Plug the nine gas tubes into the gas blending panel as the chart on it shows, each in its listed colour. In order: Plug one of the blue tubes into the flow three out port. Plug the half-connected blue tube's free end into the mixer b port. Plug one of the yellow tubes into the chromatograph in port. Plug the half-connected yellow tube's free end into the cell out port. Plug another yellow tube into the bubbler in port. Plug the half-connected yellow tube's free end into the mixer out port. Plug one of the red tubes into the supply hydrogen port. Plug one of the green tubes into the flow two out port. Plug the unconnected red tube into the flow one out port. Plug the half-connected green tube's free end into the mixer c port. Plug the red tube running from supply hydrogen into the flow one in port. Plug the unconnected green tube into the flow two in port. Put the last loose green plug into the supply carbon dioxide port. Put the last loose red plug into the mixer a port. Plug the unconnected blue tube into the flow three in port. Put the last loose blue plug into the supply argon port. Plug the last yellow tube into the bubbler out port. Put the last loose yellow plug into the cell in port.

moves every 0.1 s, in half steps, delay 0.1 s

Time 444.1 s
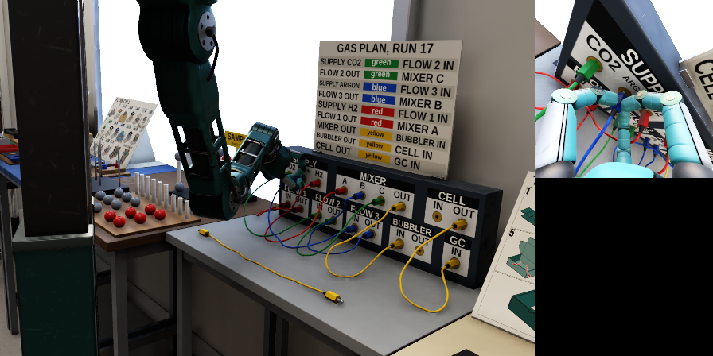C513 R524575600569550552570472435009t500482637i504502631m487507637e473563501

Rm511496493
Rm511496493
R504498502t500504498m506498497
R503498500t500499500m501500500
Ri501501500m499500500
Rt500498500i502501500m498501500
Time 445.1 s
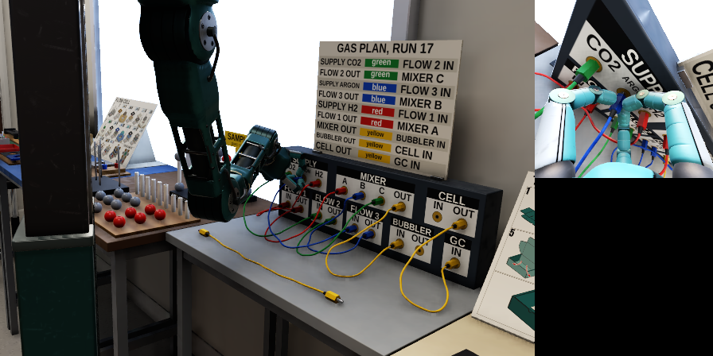C513 R524575600572542555569466436015t500479637i507504632m484509637e471565497

R496508498505492466500t500499500i507504502
R496508498505494466500t500502499i508504503m499501499
R497506500505494466500t500503500i507504504
R497506500503496468500t500503500i505503503
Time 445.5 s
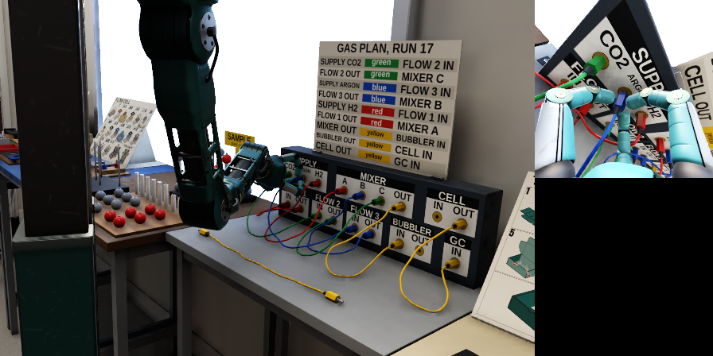C513 R523576600577521560562452438022t500478636i514508634m483510637e468567492

R497504500504496475500
R497504500502498487500
hold
R500500500
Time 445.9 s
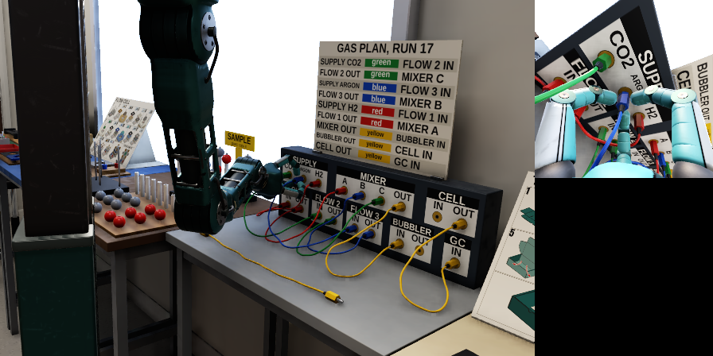C513 R523576600578509562556445438024t500480637i517510636m482510636e467567491

Rt500505500i496498500m504498500
hold
Rt500505500m504498500
Rt500504500i496498500m504498500
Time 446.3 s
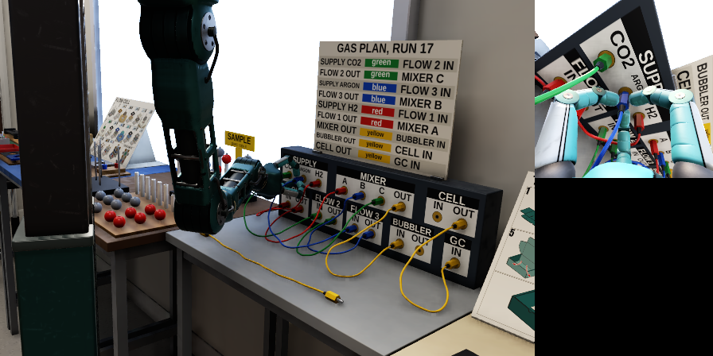C513 R523576600578509562556445438016t500484637i514508636m485508636e467567491

Rt500499500i496498500m504498500
Rm500500499
Rt500504497i496497497m505497496
Rt500512493i487492489m514492489
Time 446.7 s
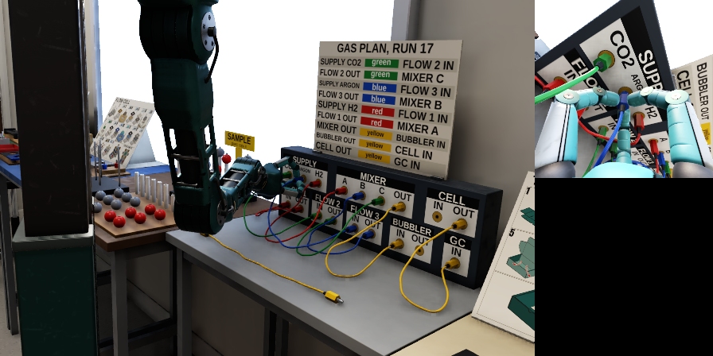C513 R522576600578509562556445438013t500484636i512507637m486508636e467567491

Rt500518487i480488480m522487480
Rt500514490i482490484m519489484
R501500499t500513491i483490485m517490486
R503500500
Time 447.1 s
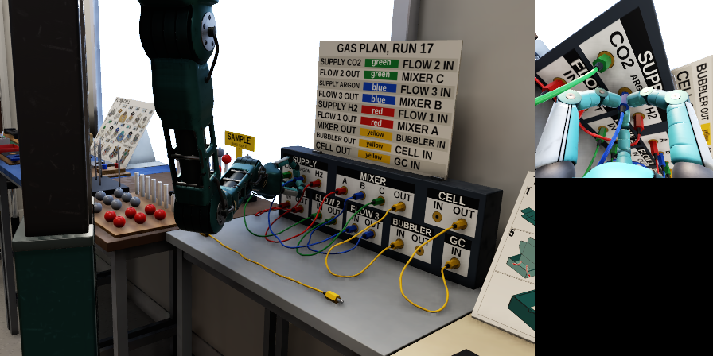C513 R523576600578509562556445438011t500487636i512507636m487507636e467567491

R505500503m518490486
R508502506t500514490i482489484m519489485
R512502508501500499500t500516488i480488481m521488482
R514502509t500517487i478487479m523487479
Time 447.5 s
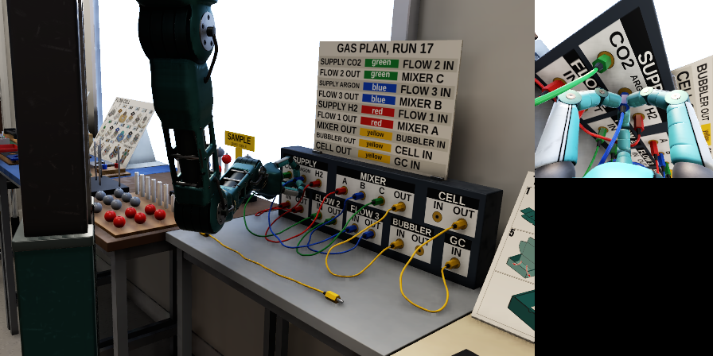C513 R523576600578508562555445438010t500487635i512507636m488507636e467567491

R516502512
R520502514500500500500t500517487i477487479
hold
R516502512
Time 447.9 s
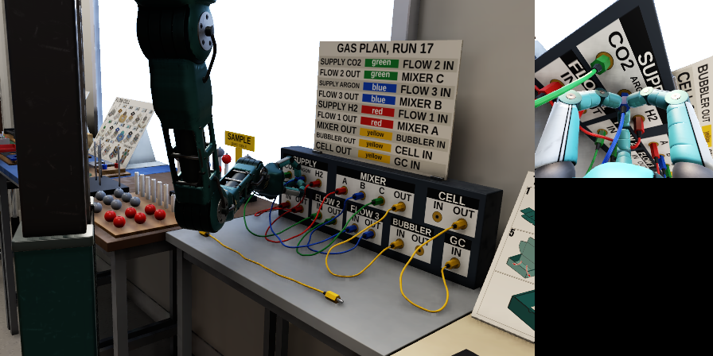C513 R524576601578508562555445438010t500488635i512507635m488507635e468567492

R511502506t500515489i480488482m521488482
R505502503t500505495i490494491m510494491
R503502500t500493501i503502499m497502499
R501502499t500489502i509505501m492505501
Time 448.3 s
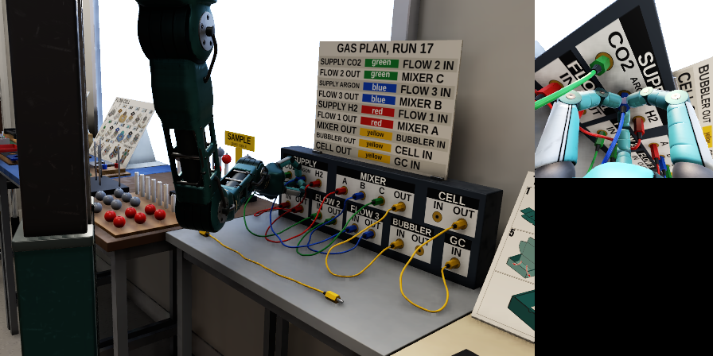C513 R524576601578508562555445437011t500486634i512507635m488507634e468567492

Rt500488503i510506502m491505502
R497500497t500493501m491505503
Rt500498500i503502501m493504502
Rt500501499
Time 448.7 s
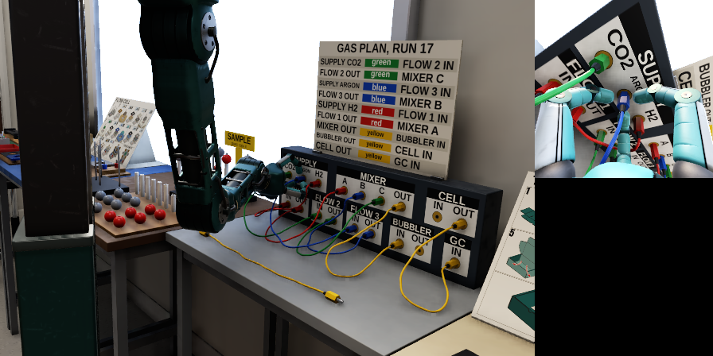C513 R524576601578508562555445438032t500475637i521512637m479512637e468567492

Ri499500500
Rt500501500
Rm500500501
R493498493m501500500
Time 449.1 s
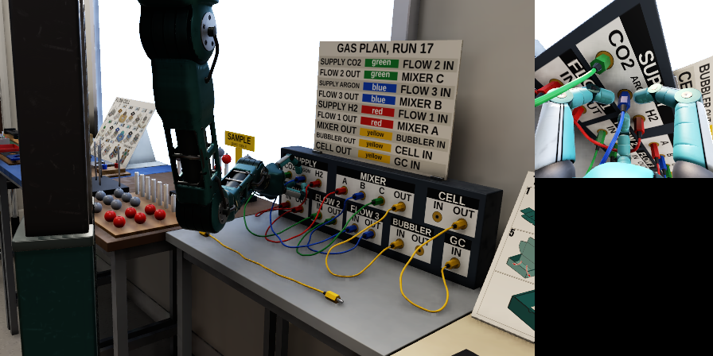C513 R524576601578508562555445438033t500477636i521512637m477514637e468567492

R483496483m501499500
R474494477m502499500
R475492474m502499500
R476490473501502501500m502499499
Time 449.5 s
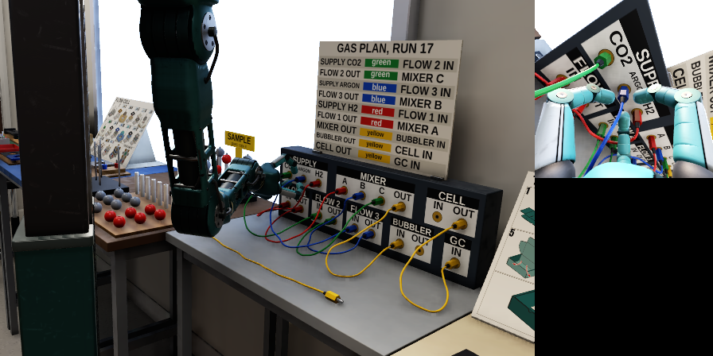C513 R519575597578508562555445438031t500477637i520512637m479512637e465568487

R476490473501504501500
R478488472501508501500
R479486470501510504500
R478484460502514506500
